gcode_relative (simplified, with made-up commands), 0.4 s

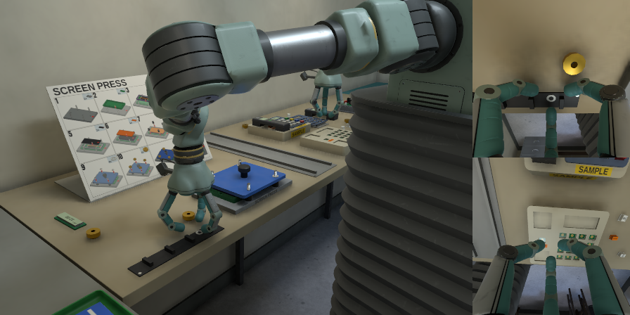R 542 -211 920, 0 0 -100, -24 -97 0, 25, tips 0 -20 147, 18 10 147, -18 10 146. L 303 456 810, -7 -2 -100, 67 -74 -4, 43, tips 0 30 132, 26 -15 132, -25 -15 133. Base. Camera -328 826 1229, 75 -57 -34, -60 -80 0

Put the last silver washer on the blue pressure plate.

T1 G91 G1 X0.0 Y0.0 Z0.0 A0.0 B0.0 C0.0 S25.2
T2 G91 G1 X0.5 Y-0.1 Z-3.8 A0.0 B-0.6 C0.0 S42.6
